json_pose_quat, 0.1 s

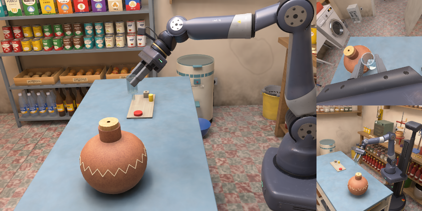R 619 122 1095, 60 46 -65, 61 -79 1, 33. Base. Camera 266 938 1426, 28 -86 -44, -96 -29 -5
{"arm": {"position": [0.619, 0.122, 1.095], "rotation": [0.133, -0.859, -0.294, -0.397], "gripper": 0.033}, "base": [0.000, 0.000, 0.000]}

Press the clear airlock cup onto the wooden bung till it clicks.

{"arm": {"position": [0.605, 0.170, 1.103], "rotation": [0.155, -0.844, -0.334, -0.390], "gripper": 0.022}}
